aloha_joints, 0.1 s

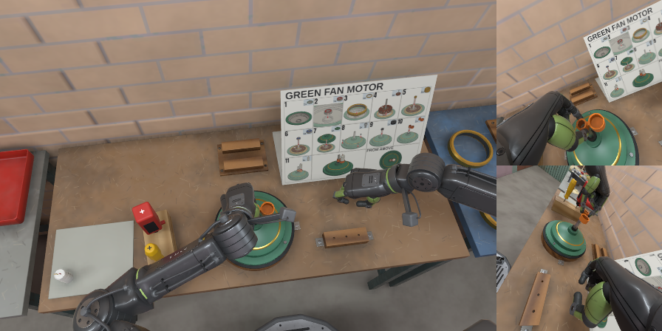R joints 77 54 -89 108 92 -49 -20, 448 -135 915, -1 0 -100, 35 94 0, 7, tips 18 31 106, 18 63 108, 7 43 74, -9 40 66, -21 39 60. L joints 52 45 -56 130 37 -87 78, 448 119 966, 6 -25 -97, -100 -9 -3, 8, tips 16 -31 124, 16 -63 125, 6 -45 63, -10 -43 56, -22 -42 51. Torso joints 432. Base. Camera 139 171 1799, 45 -6 -89, -13 -99 0
[0.908, 0.788, -0.971, 2.263, 0.652, -1.526, 1.359, 0.08, 0.016, -0.031, 0.124, 0.016, -0.063, 0.125, 0.006, -0.045, 0.063, -0.010, -0.043, 0.056, -0.022, -0.042, 0.051, 1.352, 0.934, -1.546, 1.879, 1.612, -0.853, -0.348, 0.07, 0.018, 0.031, 0.106, 0.018, 0.063, 0.108, 0.007, 0.043, 0.074, -0.009, 0.040, 0.066, -0.021, 0.039, 0.060, 0.432, 0.000, 0.000, 0.000]

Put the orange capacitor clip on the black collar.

[0.886, 0.797, -0.976, 2.259, 0.635, -1.497, 1.354, 0.00, 0.019, -0.055, 0.115, 0.019, -0.040, 0.116, 0.006, -0.045, 0.063, -0.010, -0.043, 0.056, -0.022, -0.042, 0.051, 1.351, 0.934, -1.546, 1.878, 1.613, -0.853, -0.349, 0.07, 0.018, 0.031, 0.106, 0.018, 0.064, 0.108, 0.007, 0.043, 0.073, -0.010, 0.040, 0.065, -0.022, 0.039, 0.059, 0.432, 0.000, 0.000, 0.000]
